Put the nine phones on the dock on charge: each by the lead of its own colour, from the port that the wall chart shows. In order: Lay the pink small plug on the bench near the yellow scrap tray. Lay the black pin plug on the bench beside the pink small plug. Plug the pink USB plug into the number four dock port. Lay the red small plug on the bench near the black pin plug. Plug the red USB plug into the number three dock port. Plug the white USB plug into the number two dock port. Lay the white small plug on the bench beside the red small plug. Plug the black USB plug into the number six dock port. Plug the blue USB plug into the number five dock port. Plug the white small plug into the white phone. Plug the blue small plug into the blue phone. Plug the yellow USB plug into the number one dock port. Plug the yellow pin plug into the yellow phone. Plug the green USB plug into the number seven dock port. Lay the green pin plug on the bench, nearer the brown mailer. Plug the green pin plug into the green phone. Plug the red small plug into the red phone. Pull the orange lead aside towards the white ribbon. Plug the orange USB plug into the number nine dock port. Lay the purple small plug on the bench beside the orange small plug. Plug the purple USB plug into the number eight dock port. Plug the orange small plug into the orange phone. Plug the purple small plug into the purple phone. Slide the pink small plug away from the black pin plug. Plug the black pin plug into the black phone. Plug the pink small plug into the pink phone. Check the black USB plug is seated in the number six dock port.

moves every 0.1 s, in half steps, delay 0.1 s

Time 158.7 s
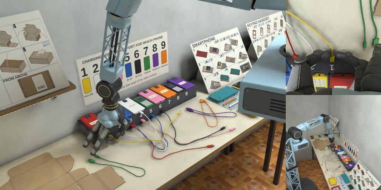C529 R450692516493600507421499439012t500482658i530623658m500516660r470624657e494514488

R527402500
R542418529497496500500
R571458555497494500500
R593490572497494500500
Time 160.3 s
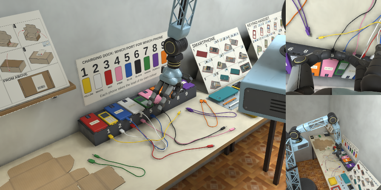C529 R520675563489599503434495425012t500481658i530624657m500516660r470625657e555497537

R535558524
R514542510
R505524504
R502510503
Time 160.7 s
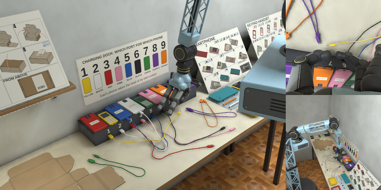C529 R529687569489599502435494424012t500481658i530624657m500516660r470625657e564509544

R501502502
hold
R499500498
hold
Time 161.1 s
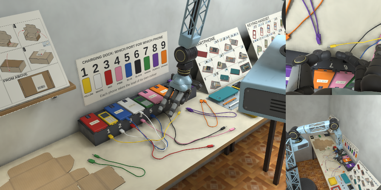C529 R529688570489599502435494424012t500481658i530624657m500516660r470625657e564509544

hold
R491504494487498502500t500504500m500497500e544522520
R479508488473498507500t500505500m500495500e584544536
R485522493474498509500t500505500e576560534
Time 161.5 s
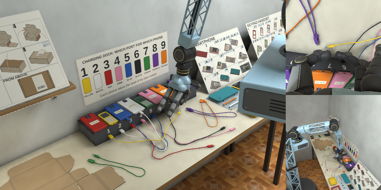C529 R527689568488599496436489424009t500483658i530624657m500515660r470625657e567511546

R492542496t500504500m500495500
R495542496495500503500t500504500m500495500
R496526498m500495500
R501514502t500504500
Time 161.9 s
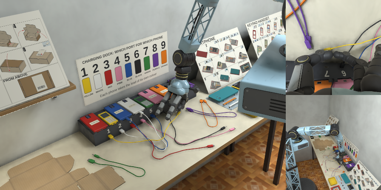C529 R525696567484598487437480425000t500488658i530624657m500509660r470625657e576524551

R500512500t500501499i500499501m500497498
R499512498t500502499i500495505m500496498r500497503
R500510500i500493506r500495505
R503506500i500493506r500494505
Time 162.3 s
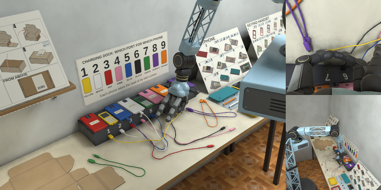C529 R525698568484598487437479425000t500489658i530622659m500508660r470623658e576525551

R502504499t500504498i500496503m500493496
Ri500492506m500492496r500494505
Rt500508495i500492505m500485490
Rt500504498i500492505m500491495r500492505
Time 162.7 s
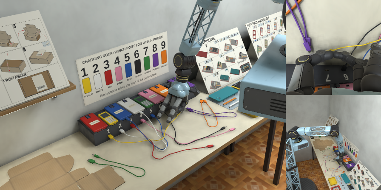C529 R525699568484598487437480425000t500490657i530614666m500508660r470614666e576526551

Rt500500499i500492505m500498499r500490507
Rt500498500i500492505m500500499r500496502
R506502491i500494503r500500499
R516502474i500500499m500499499r500505497
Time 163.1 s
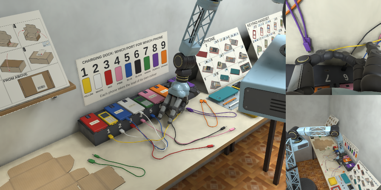C529 R525699567484598487437480425000t500488656i530603672m500509659r470606671e576526551

R527502459t500503499i500506497m500493496r500502498
R531502454t500508496i500504498m500485491r500499500
R531500451500502500500t500506496i500492504m500489493r500497502
R533498450499504498500t500502499i500492505m500496498r500497502
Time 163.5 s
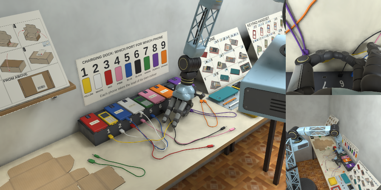C529 R532699557484598487436480426000t500489656i530605671m500507658r470604673e577522551

R535498448499506498500t500498501i500491504m500502501r500501500
R536500447498510501500t500498501i500497502r500506496
R534500451498510501500t500498500i500503498m500501500r500509494
R530500459500508500500t500500499i500510495m500498498r500508494
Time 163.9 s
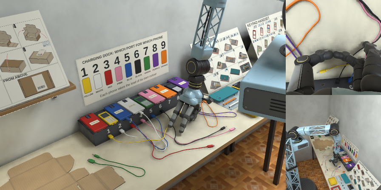C529 R538699547483598487432479430000t500487657i530598675m500509659r470606671e578520551

R521500471500506500500t500506496i500509495m500490493r500506496
R512500482t500511493i500503498m500483488r500501499
R507500493499502498500t500509494i500495503m500485490r500494504
R502500496t500505497i500492505m500492495r500492505
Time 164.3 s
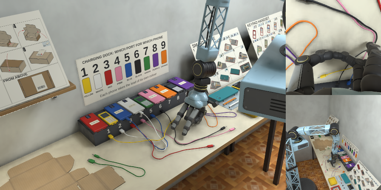C529 R542699542482598488430479432000t500489655i530605671m500506657r470612667e578519551

Rt500501500i500491504m500498499r500492505
Rt500496502i500491504m500504502r500492505
Ri500498501r500496502
Ri500506497r500502499
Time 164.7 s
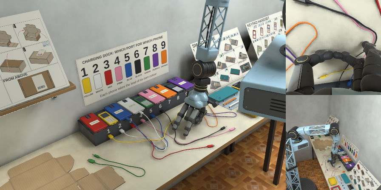C529 R542699542483598488429479433000t500487656i530595676m500509658r470602673e578518550

Rt500503498i500511494m500494497r500506496
R496488505t500504498i500511494r500507495
R489462515t500501499i500514492m500500499r500510493
R474452536503496498500t500494502i500516489m500509503r500514490
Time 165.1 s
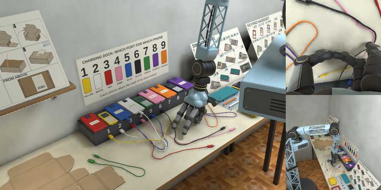C529 R542697543483598488429479433000t500487656i530606671m500507657r470607670e578518550

R452464564509490496500t500491502i500515489m500512503r500515488
R433482585513486494500t500493502i500511491r500511491
R428494593516484491500m500505501
R442508578514486492500t500499500i500502498m500501500
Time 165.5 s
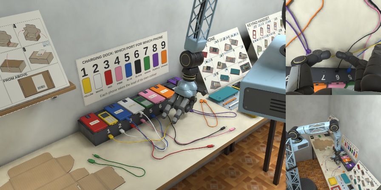C529 R531691558487599494434487426015t500480657i530623658m500518660r470623658e570511547

R467526543i500503497
R488534518504498499500t500501501m500499500
R499526506t500501501
R498514501502500499500
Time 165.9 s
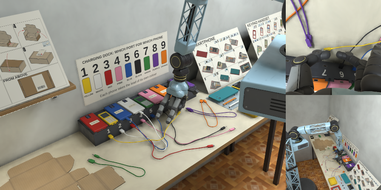C529 R525696567490599498438492422015t500480658i530622659m500518660r470625657e560517545

R499514498502500499500t500501500m500499500
R500516500t500501500
R500514500
R500510500
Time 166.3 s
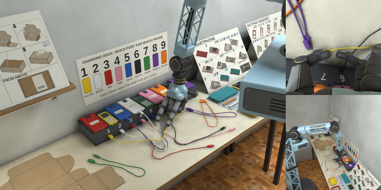C529 R525699567491600499438493422013t500481657i530622659m500517660r470625657e558520545

hold
hold
Rt500499502
hold
Rt500498503
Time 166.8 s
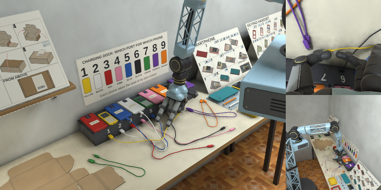C529 R524699567491600499438494422012t500482657i530622659m500517660r470625657e558520545

hold
R503506493
R514506478
R527506461t500497503
R534506454
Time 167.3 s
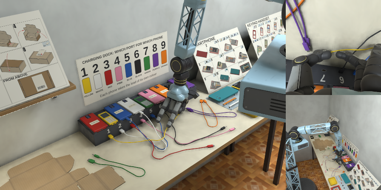C529 R526699564491600499438494422012t500482657i530622659m500517660r470625657e557520545

R534504454t500497503
R534500454500504500500t500500499
R537500452500506500500
R537500449500508500500
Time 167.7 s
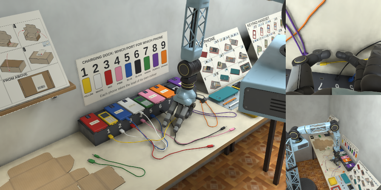C529 R534700553490600500436493423013t500480659i530622659m500517660r470625657e556517544

R538500451500510500500t500501499
R533500457499510498500
R526500467499508498500
R517500478
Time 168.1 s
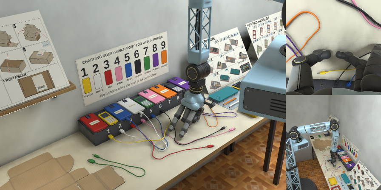C529 R541700544491600500431493428013t500481658i530622659m500517660r470625657e554516543

R509500489498502501500
hold
R500500500500500500500
hold
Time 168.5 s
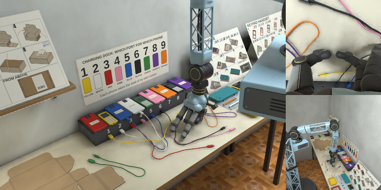C529 R543700542490599500430493429013t500481658i530622659m500517660r470625657e555516543

R499500498
hold
hold
R493476507
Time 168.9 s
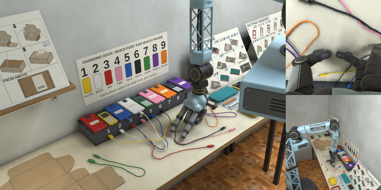C529 R543700542490600500430493429013t500481658i530622659m500517660r470625657e554516543

R486452518500498500500
R470450544500492500500
R454464567498486501500
R444480584497480500500
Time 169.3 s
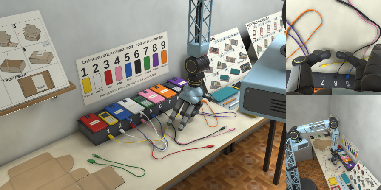C529 R538691548490600500433493426013t500481658i530622659m500517660r470625657e556509542

R442494591498478501500e533522518
R442506588498478501500
R448516576498480501500
R472528547500488500500
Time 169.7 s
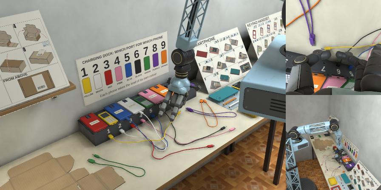C529 R525691567490599496446492416013t500481658i530622659m500517660r470625657e563512545

R490534514501496502500
R499528498
R500518500
R500516500
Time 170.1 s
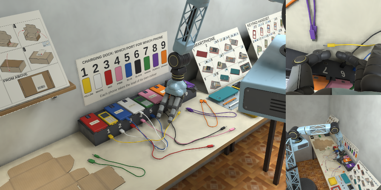C529 R523697571490599496450491414013t500481658i530622659m500517660r470625657e564521548

R500520497
R500516497
R503510498
R510504483500506500500
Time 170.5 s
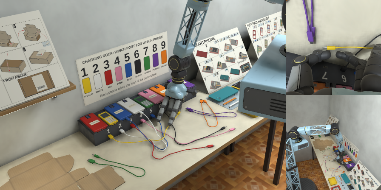C529 R523701571490599496450491414013t500481658i530622659m500517660r470625657e564525548

R519502464500512500500
R526500454500514500500
R528500450500516500500
R532500448500518500500
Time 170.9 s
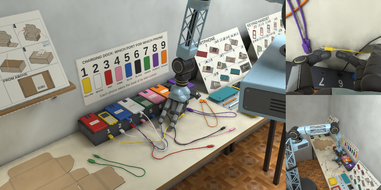C529 R527701563489599497442491419013t500481657i530622659m500517660r470625657e562522547

R535500446500522500500
R538500443500524500500
R538500443500524500500t500500501
R534500451500522500500
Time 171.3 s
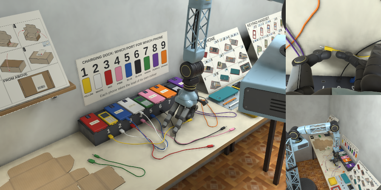C529 R535701551489599499429491430013t500481657i530622659m500517660r470625657e558518545

R525500460499518498500
R518500473499512498500
R508502484
R505502494500502500500
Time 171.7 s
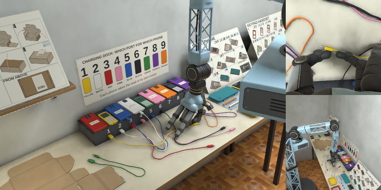C529 R540701544489599500421492439013t500481658i530622659m500517660r470625657e556517544

hold
R500500500t500499500
hold
hold
R500472500
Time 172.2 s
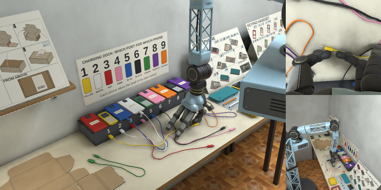C529 R540701543489599500421492439013t500481658i530622659m500517660r470625657e555517544

R500440500
R500410500
R500398500500502500500
R500406500500516500500
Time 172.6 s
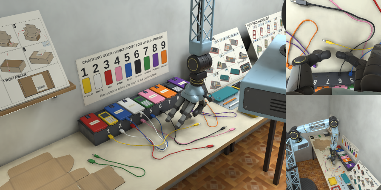C529 R540686544489599501421492439013t500481658i530622659m500517660r470625657e557506541

R502426499500532500500
R502460499500546500500
R502488499500554500500
R503500498500558500500
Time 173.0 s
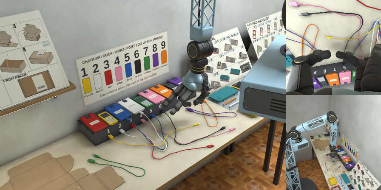C529 R541673543490599504408492463013t500481658i530622659m500517660r470625657e559490535

R503500498500558500500
R503500498502558499500e477498489
R503500498500558497500
R502500499500558497500
